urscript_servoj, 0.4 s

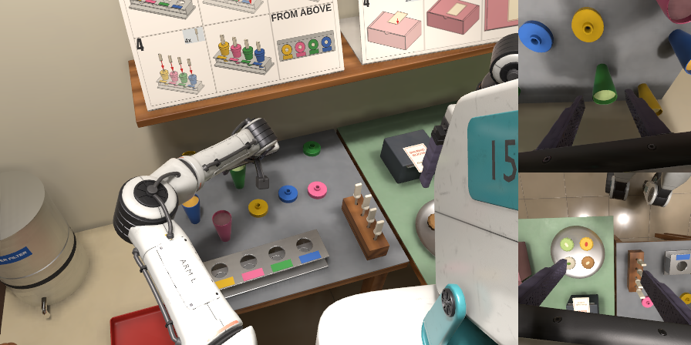R joints 122 40 -96 99 -63 101 -119, 422 -177 285, 0 0 -100, 0 100 0, 128. L joints 105 31 -118 80 73 -61 78, 672 246 105, 51 18 -84, -35 94 -1, 70. Torso joints 322. Base. Camera -87 225 932, 66 -2 -75, -9 -99 -5
servoj([2.1354, 0.6956, -1.6734, 1.7341, -1.0993, 1.7561, -2.0806]) # right
rq_move(0) # right
servoj([1.8249, 0.5361, -2.0582, 1.3994, 1.2710, -1.0714, 1.3610]) # left
rq_move(115) # left
set_torso([0.322])
set_base([0.000, 0.000, 0.0000])

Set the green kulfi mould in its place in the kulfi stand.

servoj([1.7400, 0.4997, -2.0549, 1.2818, 1.2502, -1.0075, 1.3227]) # left
set_base([0.000, 0.000, 0.0002])
